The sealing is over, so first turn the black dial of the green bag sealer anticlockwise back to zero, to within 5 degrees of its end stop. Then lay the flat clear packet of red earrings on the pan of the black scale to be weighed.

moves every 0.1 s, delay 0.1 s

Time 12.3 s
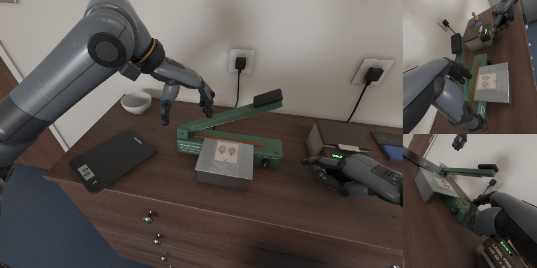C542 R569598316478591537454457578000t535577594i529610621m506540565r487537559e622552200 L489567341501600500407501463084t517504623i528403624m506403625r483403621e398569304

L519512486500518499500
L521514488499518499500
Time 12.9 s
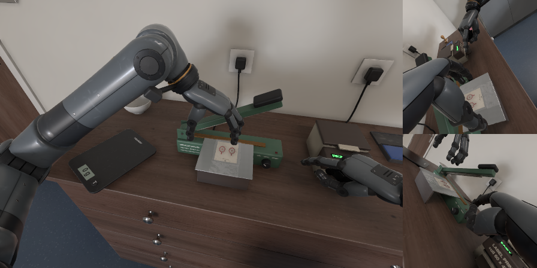C542 R569598316478591537454458578000t535577594i529610621m506540565r487537559e622552200 L505580336501600499400501506084t517504623i528403624m506403625r483403621e408575310

L522527510501510499500
L515519507501507499500
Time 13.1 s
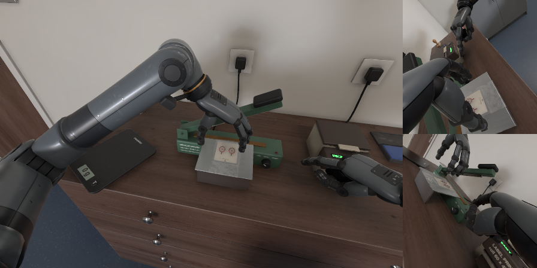C542 R569598316478591537454458578000t535577594i529610621m506540565r487537559e622552200 L511587339500600499401501516084t517504623i528403624m506403625r483403621e414578312

L507510503
L502503501500501500500
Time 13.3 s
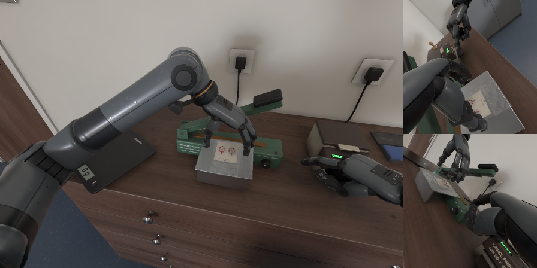C542 R569598316478591537454457578000t535577594i529610621m506540565r487537559e621552200 L514590340501600499402501520084t517504623i528403624m506403625r483403621e417579313

hold
hold
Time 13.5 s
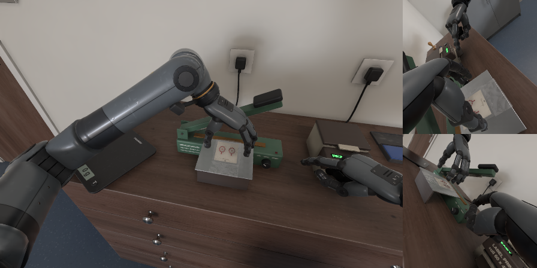C542 R569598316478591537454457578000t535577594i529610621m506540565r487537559e622552200 L514590340501600499402501521084t517504623i528403624m506403625r483403621e418580313

L500509503
L500519505500501500500
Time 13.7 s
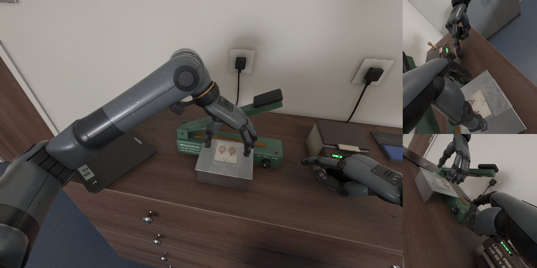C542 R569598316478591537454457578000t535577594i529610621m506540565r487537559e622552200 L514591340501600499402501521084t517504623i528403624m506403625r483403621e418580313

L501521504
L501517503
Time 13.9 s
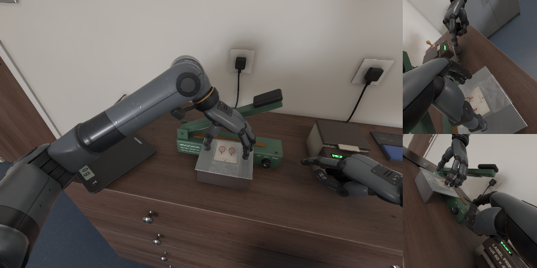C542 R569598316478590537454457578000t535577594i529610621m506540565r487537559e622552200 L514595341501600499402501521084t517504623i528403624m506403625r483403621e418581312

R500500500 L500514501
L499511500
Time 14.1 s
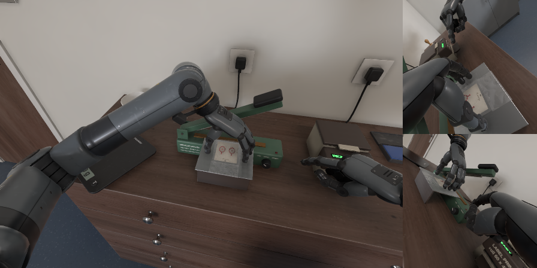C542 R569598316478591537454457578000t535577594i529610621m506540565r487537559e622552200 L514599342501600499402501521084t517504623i528403624m506403625r483403621e418583312

hold
L499505500
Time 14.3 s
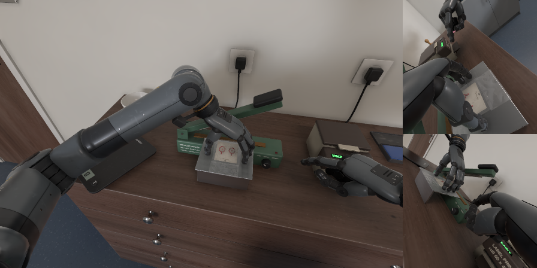C542 R569598316478590537454457578000t535577594i529610621m506540565r487537559e622552200 L514600342502600500402502521084t517504623i528403624m506403624r483403621e418584311

L500505500500500501500
Lm500500501
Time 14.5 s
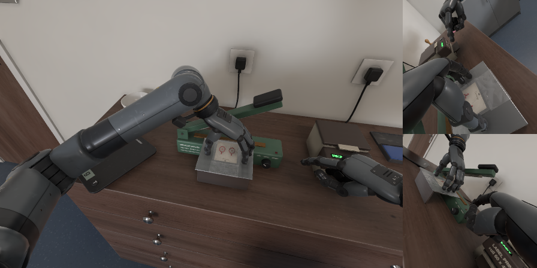C542 R569598316478590537454457578000t535577594i529610621m506540565r487537559e622552200 L514600342502600500402502521084t517504623i528403624m506403624r483403621e417584311

Lm500500501
L499504500t500495501i500505501m500504501r500503500
L499502500t500490500i499510500m500509500r501508500
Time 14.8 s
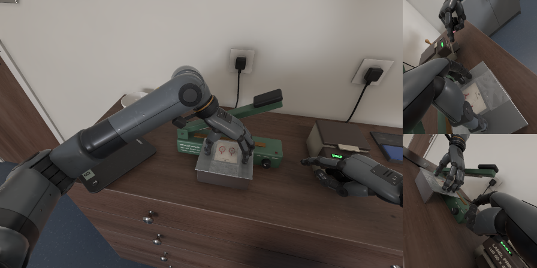C542 R569598316478590537454457578000t535577594i529610621m506540565r487537559e622552200 L515600342502600500402502521084t517504623i528403624m506403624r483403621e417584311

L499499500t500487500i499513500m500513500r501512500
Lt500488500i499511500m500513500r501512500
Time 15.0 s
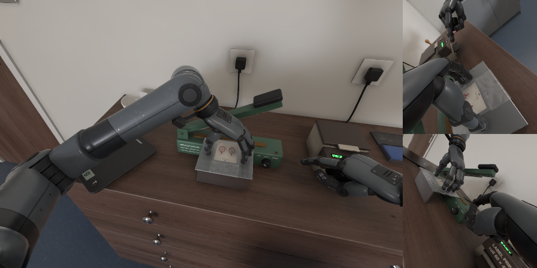C542 R569598316478590537454457578000t535577594i529610621m506540565r487537559e622552200 L514600342502600500402502521079t517502624i528407625m506404624r483406621e417584311

L500499500t500488500i499512500m500512500r501512500
Lt500496500i500503500m500500501r500505500
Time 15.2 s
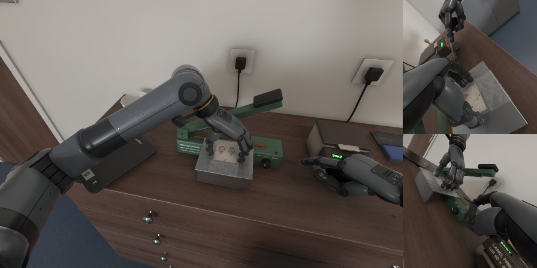C542 R569598316478590537454457578000t535577594i529610621m506540565r487537559e622552200 L514600342501600500402501521065t517495623i527414624m506413624r484414621e417583311

L500499500t500492500i500503500m500499500
Lt501491500i500503500m500501500
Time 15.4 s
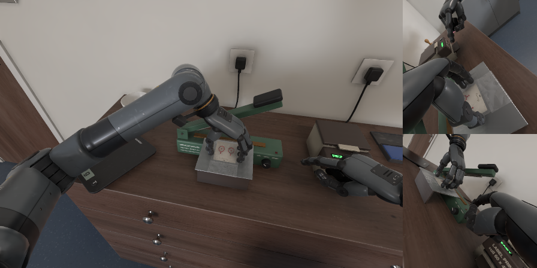C542 R569598316478590537454457578000t535577594i529610621m506540565r487537559e622552200 L514599342501600500402501521060t516494623i527417625m506417625r484420621e417583311

Lr500502500
L500500500
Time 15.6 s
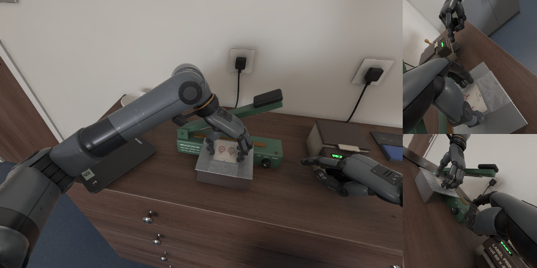C542 R569598316478591537454457578000t535577594i529610621m506540565r487537559e622552200 L514599342501600500402501521060t516492623i527417625m506414625r484419621e418583311

Lt500493500i500505500m500503500r500503500
Lt500493500i500505500m500503500r500503500
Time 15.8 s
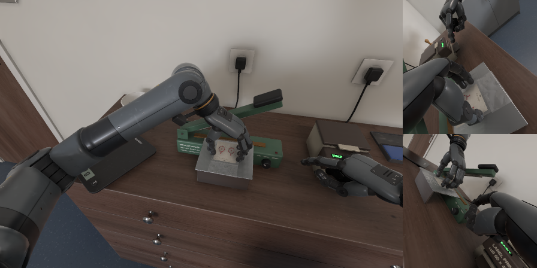C542 R569598316478590537454457578000t535577594i529610621m506540565r487537559e622552200 L514599342501600500402501521054t517488623i527419625m506417625r485421621e418583311

Lt500493500i500505500m500504500r500503500
Lt500492500i500505500
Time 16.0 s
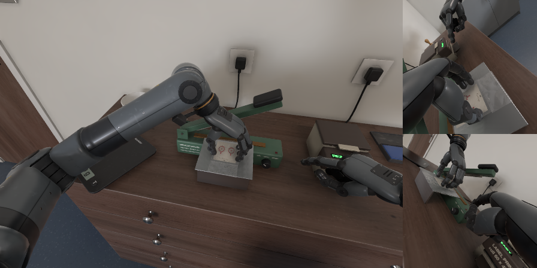C542 R569598316478590537454457578000t535577594i529610621m506540565r487537559e622552200 L514598342501600500402501521051t517487623i526421625m506417625r485423621e418583311

Lt501491499i500504499m500504499
Lt501490499i500505499
Lt501489499
L500500500t501488499i500506500
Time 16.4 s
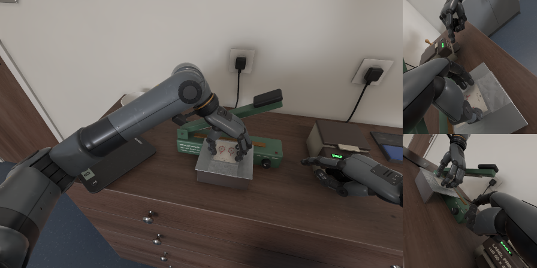C542 R569598316478590537454457578000t535577594i529610621m506540565r487537559e622552200 L514598342501600500402501521050t517487624i526421624m506418624r485424621e418583311

L499493500t501486498i499507499m500504499
L498485499
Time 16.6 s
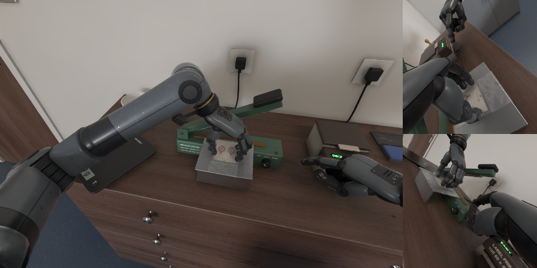C542 R569598316478590537454457578000t535577594i529610621m506540565r487537559e622552200 L514598342501600500402501521050t517487624i526421625m506418624r485424621e418583311

L491481493t501485498i499508499m500506499
L481483487t502484498i499509499
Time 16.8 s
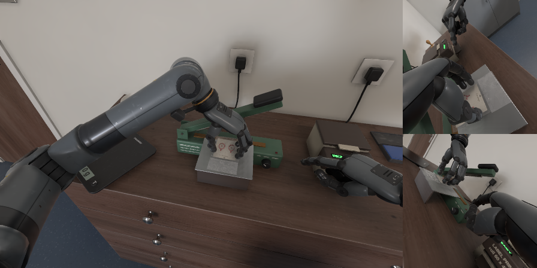C542 R569598316478591537454457578000t535577594i529610621m506540565r487537559e622552200 L513594341501600500402501521050t516486623i526421625m506417624r485424621e417582312

L468485483500502500500t502483498i499510499
L457486485499504500500
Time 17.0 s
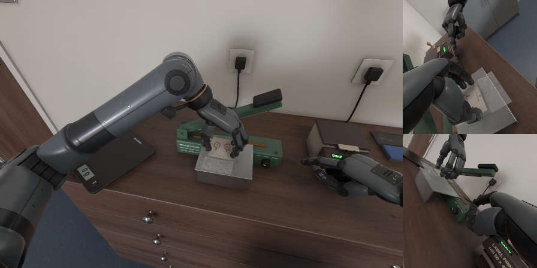C542 R569598316478590537454457578000t535577594i529610621m506540565r487537559e621552200 L508591338501600500402501522050t516486624i526421625m506417624r485424621e414581311

L450492496499507500500
L448499508499510500500
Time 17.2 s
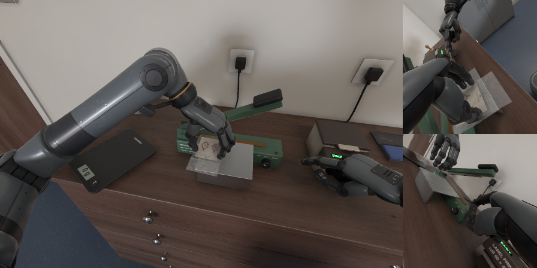C542 R569598316478590537454457578000t535577594i529610621m506540565r487537559e622552200 L501589336501600500403501524050t516486624i526421625m506417624r485424621e407580307

L448503515499511500500
L448503517499512500500
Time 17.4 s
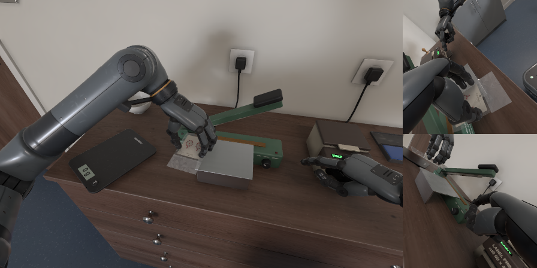C542 R569598316478590537454457578000t535577594i529610621m506540565r487537559e622552200 L488589338502600500405502533050t516486624i526421625m506417624r485424621e402579303

L447503517500513501500
L447503517500513501500
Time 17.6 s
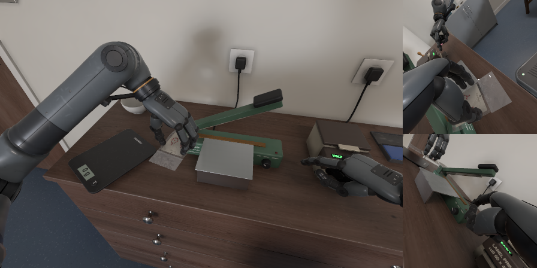C542 R569598316478590537454457578000t535577594i529610621m506540565r487537559e622552200 L476589341502600500409502541050t516486624i526421625m506417624r485424621e398579300

L448504518500512501500e484480492
L448504518499512501500e481467492
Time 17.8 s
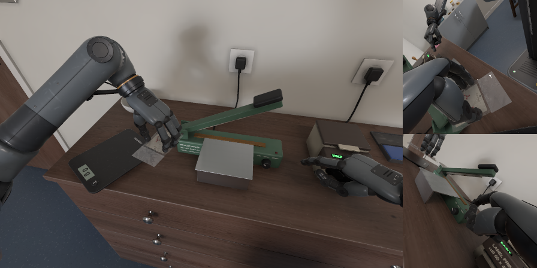C542 R569598316478590537454457578000t535577594i529610621m506540565r487537559e622552200 L465590345502600500413502549050t516486624i526421625m506417624r485424621e395578298

L447506517500511501500e484466493
L449509517500510500500e488472493
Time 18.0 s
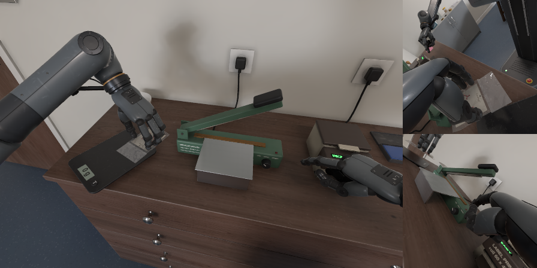C542 R569598316478590537454457578000t535577594i529610621m506540565r487537559e622552200 L454591348501600499418501557050t516486624i526421625m506417624r485424621e391571296

L453516515500509500500e493481496
L460522513500507501500e496489497
